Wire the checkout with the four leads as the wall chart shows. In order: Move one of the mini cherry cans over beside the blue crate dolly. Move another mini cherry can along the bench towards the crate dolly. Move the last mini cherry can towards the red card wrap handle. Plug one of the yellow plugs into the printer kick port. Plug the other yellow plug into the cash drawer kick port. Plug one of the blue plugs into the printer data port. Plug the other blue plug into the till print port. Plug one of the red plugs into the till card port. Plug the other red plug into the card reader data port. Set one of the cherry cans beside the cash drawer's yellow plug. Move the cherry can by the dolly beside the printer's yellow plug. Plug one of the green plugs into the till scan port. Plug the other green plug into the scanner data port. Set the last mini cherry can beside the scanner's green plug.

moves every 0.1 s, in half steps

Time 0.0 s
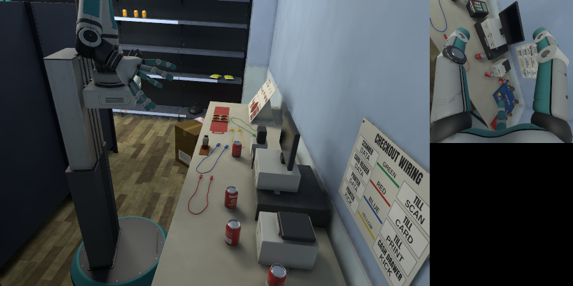C528 R456568471583555510522484404158t500410647i585472647m553573647r447573647l415472647e389470542

hold
Rt500508503i496502502m498497502r503497502l504502502
Rt500537510i482508507m488484507r512485507l518508507
Rt500569507i461516510m475467510r526467510l538517510
Rt500590489i451520507m468457507r533458507l549522507
Rt500577476i454518502m471461502r530462502l545519502
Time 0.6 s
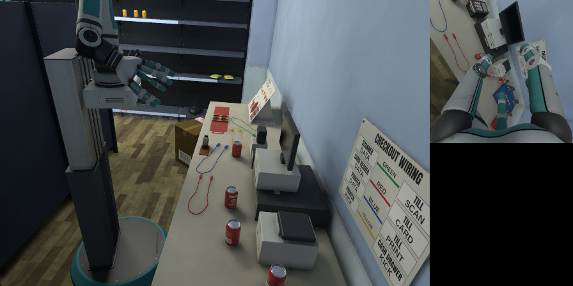C528 R456568471583555510522484404074t500477655i554486656m532545656r469546656l446487656e389470542

Rt500545479i472511499m482475499r519476499l528512499
Ri493503500m496495500r504495500l507503500
Rt500506496i498500499m498498499r502498499l502501499
Rt500496503i494500492m497496492r502495492l506500492
Rt500487508i490500474m496493474r503493475l512499474
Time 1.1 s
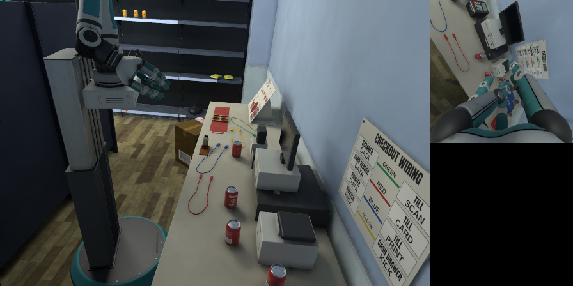C528 R456568471583555510522484404033t500521634i526496654m515522654r487523654l473498654e389470542

Rt500483511i497497459m500499458r499498458l504495459
Rt500485509i505496464m504504462r496503464l496494464
Rt500491506i509496478m503506476r497505475l491495478
Rt500494503m502504494r497504493
Rt500496501i503498497m501502497r498502497l496499496
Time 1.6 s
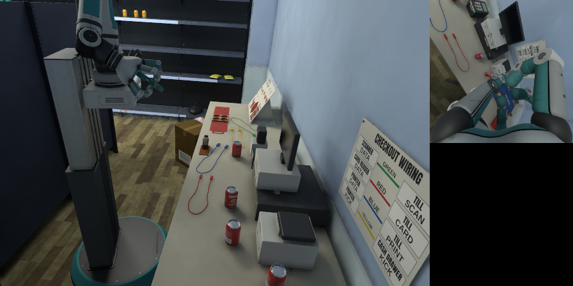C528 R456568471583555510522484404020t500504645i524493611m515520610r485520611l477493611e389470542

Ri501499498r499501498l498499498
R500494500
R500480500e500482500
R500464500e501464498
R501454498e500456500
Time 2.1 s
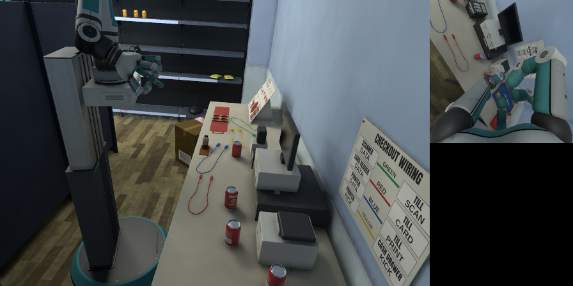C528 R456563471583555510522484404020t500500646i525492608m516521608r484522608l474492608e389466543

R501450498e498458506
R500452500e499458504
R500462500e501458496
R501478498e502464488
R501492498e502482491
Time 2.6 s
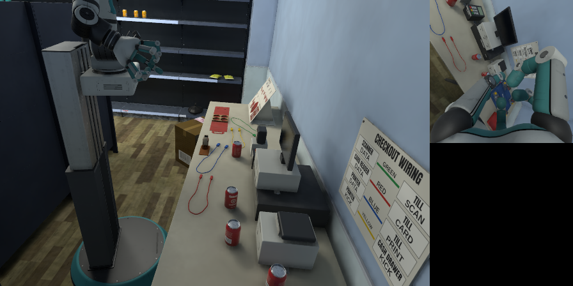C528 R456553471583555510522484404020t500500646i525492608m516521608r484522608l474492608e389455542

hold
hold
hold
hold
Rt500492502m496494502r505494502l507502502
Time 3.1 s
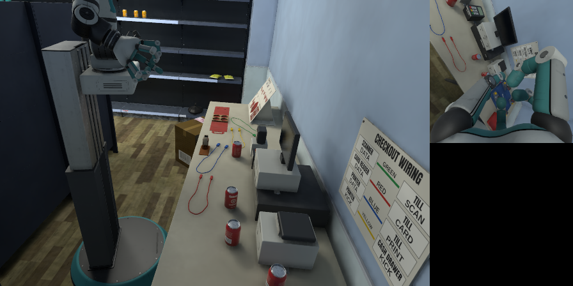C528 R456553471583555510522484404020t500500646i525492608m516521608r484522608l474492608e389455542

Rt500484505
Rt500484504m498497504r504494502l503501504
Rt500484503m500501506r504494502l500500505
Rt500484502m501502506r504494502l498500506
Rt500484501m501502506r505494501l498500506
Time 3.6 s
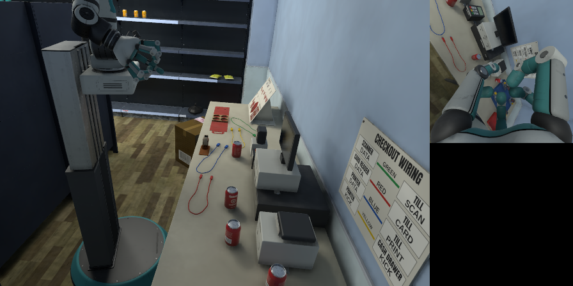C528 R456553471583555510522484404025t500477651i525492608m513518615r490513612l479493615e389455542

Rt500485500m502502506r505494501l498500506
Rt500492499m502502506r505493501l498499506
Rt500499498m502502506r505493500l498499506
Rt500505497m501502506r505493500l497499506
Rt500506496m502502505r505493500l497499506
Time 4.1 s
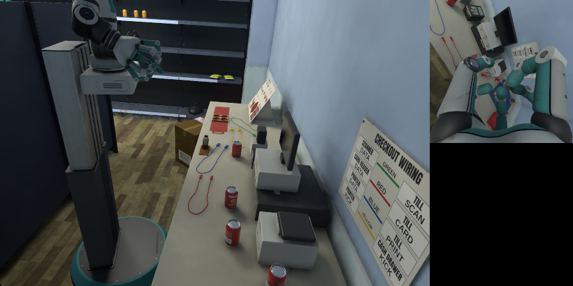C528 R456553471583555510522484404026t500467650i525492608m515521624r498504614l475492624e389455542

Rt500506496m502503505r505493499l497499505
R501502498t500505497m502503505r505493496l497499505
R508512494506506499500t500503498m502503505r505493494l496499505
R514522486514512499500m502503505r505493493l496499505
R519534480520518498500m502503505r505493492l496499505
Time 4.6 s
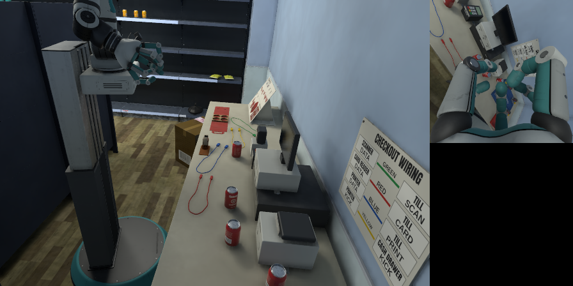C528 R457555470584554509518489402028t500474645i525492608m518525632r505493609l470490632e390454538

R524544473523524498500m502503505r504494491l496499505
R527548470524526499500t500499500m502503505r504494491l496498505
R527550470526526500500m503504504r504494491l496498504
R529552472524526502500m503504504r504495492l495498504
R530554470522528502500m503504504l495499504
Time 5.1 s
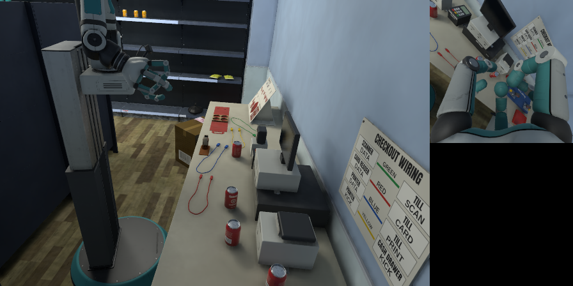C528 R464568462585552502495512401040t500473645i525492608m522531639r511484596l464488640e394456522

R531554469522528502500m503504504l495499504
R531554469523528503500m503504504l495499504
R531556469522528505500m503504503l495498503
R532558467522528505500m503505503l495498503
R532558467521528507500
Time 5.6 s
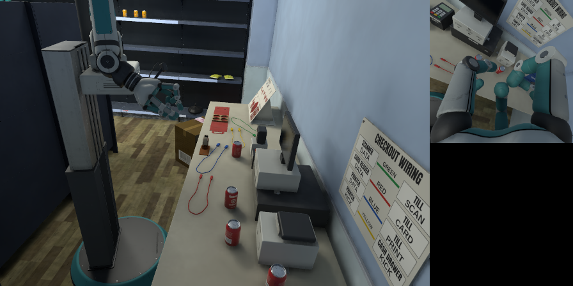C528 R473584452582556491469532410047t500473645i525492608m527537645r513483593l456486645e403461506

R532558467521528507500
R535558467518530507500m501501501
R535560467518530507500
R535560467518530507500
R534560466518530507500
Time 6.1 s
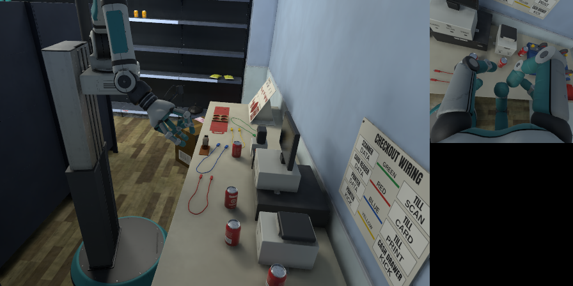C528 R482601442575564481445544429049t500473645i525492608m529540647r513483593l454485646e414470494

R534560466516532506500
R534560466516532506500
R535560467516532506500
R535560467515532504500
R534560466515532504500
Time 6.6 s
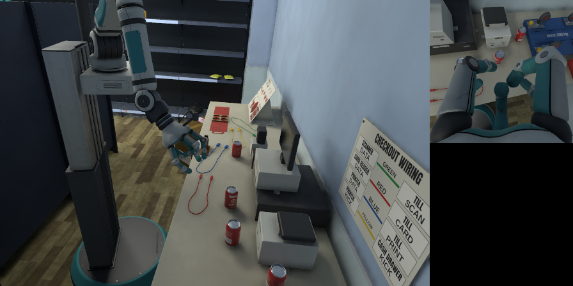C528 R491617433565571472427550454049t500473645i525492608m529540647r513483593l454485646e427481485

R532556467515532504500
R530550470513530503500
R524544473510526500500
R518532481507520501500
R510520488506512499500
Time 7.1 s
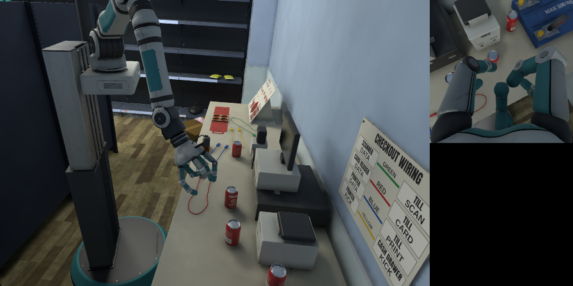C528 R500632424554576465416552483049t500473645i525492608m529540647r513483593l454485646e437493481

R504508495503506500500
hold
hold
hold
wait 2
R497496503
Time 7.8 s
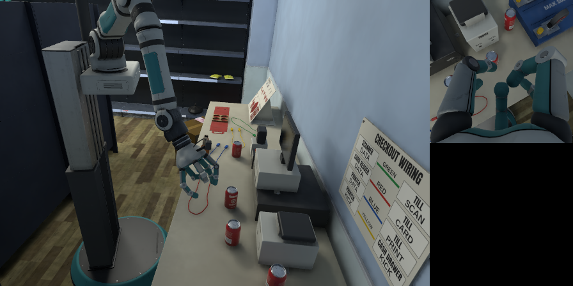C528 R500634423553577465416552486049t500473645i525492608m529540647r513483593l454485646e438494481

hold
R496496502
hold
hold
hold
Rt500509504
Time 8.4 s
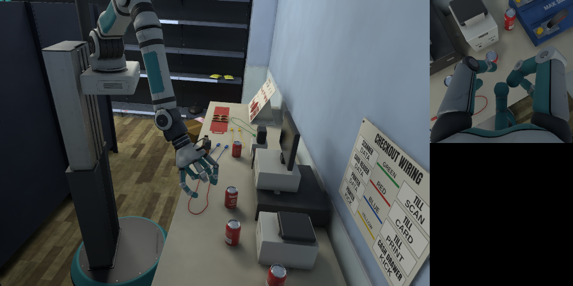C528 R500633423553577465416552486049t500473645i525492608m529540647r513483593l454485646e437494481

Rt500519496
Rt500529482
Rt500531474
Rt500526473
Rt500519478
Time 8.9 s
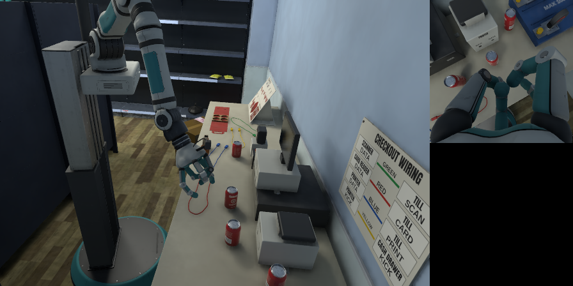C528 R500633423553577465416552486039t500513621i525492608m529540647r513483593l454485646e437494481

Rt500516480
Rt500514481
Rr499499501
hold
hold
R512514502
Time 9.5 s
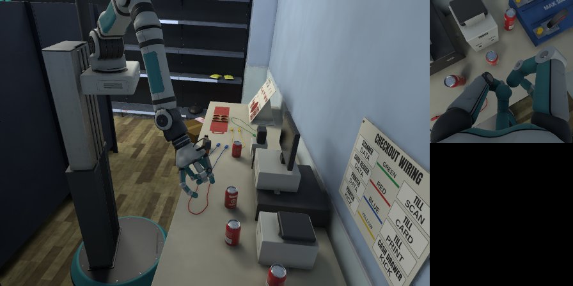C528 R500633423553577465416552486042t500517618i525492608m529540647r514485590l454485646e437494481

R526532500
R538550498
R546562494
R551568495
R552566496
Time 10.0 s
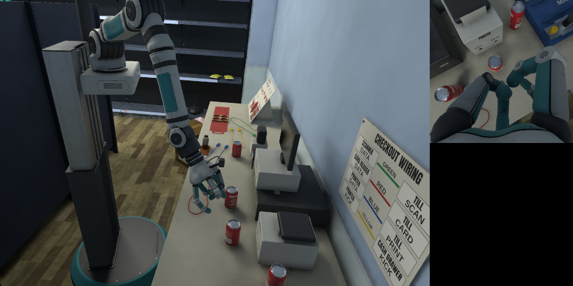C528 R513650421553577465416552486042t500518617i525492608m529540647r514485590l454485646e446509478

R545558498
R535548498
R525534498498500499500
R518524500
R509510502
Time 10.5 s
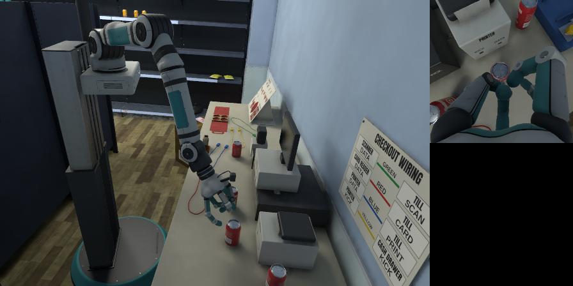C528 R521661421553577464416552486042t500518617i525492608m529540647r514485590l454485646e452523477

hold
R497496500
hold
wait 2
R508514496
R519530490
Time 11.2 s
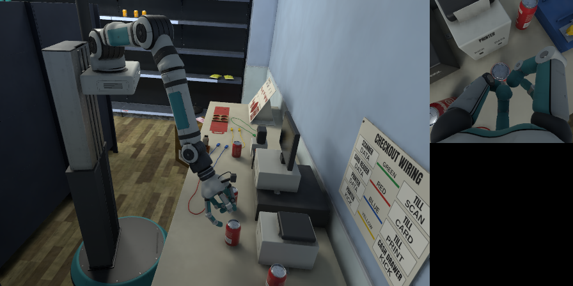C528 R522662420553577464416552486042t500518616i525492608m529540647r514485590l454485646e453525477

R520540488
R515540491498502499500
R508536496
R504526498
R500512500t500512480
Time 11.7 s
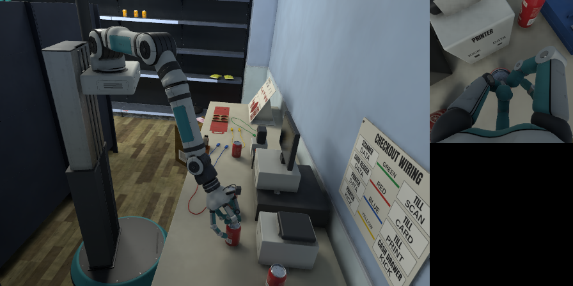C528 R526671418553576463416552486043t500519614i525492608m529540647r514485589l454485646e454536477

Rt500513477
hold
hold
R500506503t500512477
hold
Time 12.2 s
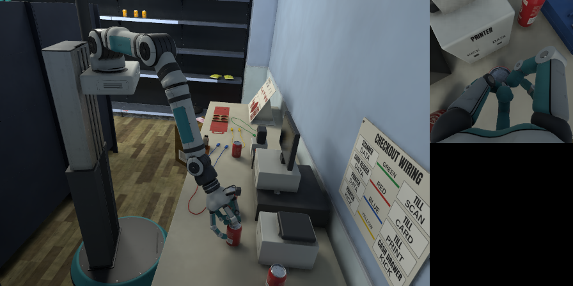C528 R526672417553576463416552486044t500520613i525492608m529540647r515485587l454485646e454537477

Rm494492500l511503500
Rm496494503l507502503
Rm495493502l509503501
Rm494491500l510504500
Rt500511478m492489498l512504498
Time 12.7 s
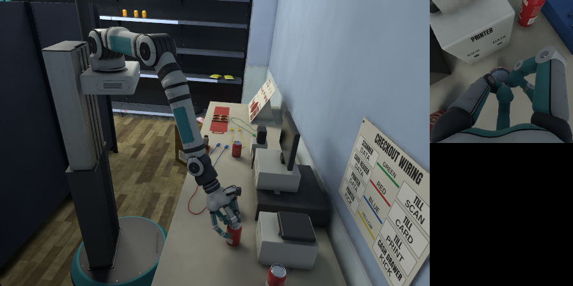C528 R526672417553576463416552486038t500521612i525492608m523532649r515485586l464488648e454537477

Rm492489497l512504498
Rt500511478m492489497l513504497
Rt500511477m492489497l512505497
Rm491490496
Rl510506497
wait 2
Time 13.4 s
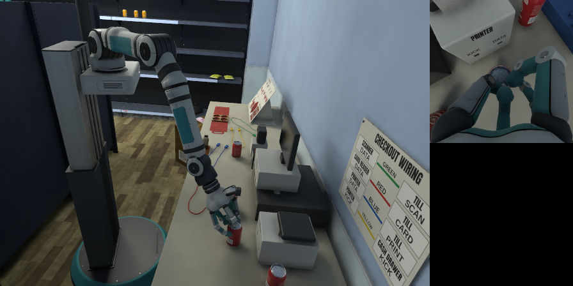C528 R526672418553576463416552486033t500522613i525492608m520524648r515485585l468487649e454537477

R498480499500498500500
R495460496l510507497
R487460479501500498500l511506496
R472474464503500497500l512505496
R467486452503500497500
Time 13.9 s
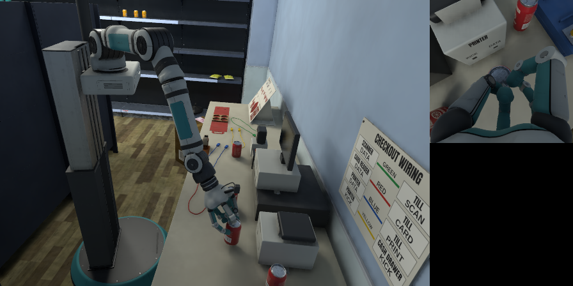C528 R525667415554576464416552486034t500522612i525492608m519524648r516485585l467489649e452532474

R465494451501500496500m491492496
R464498449501500496500
R465496448
R465494448501500498500
R464496449
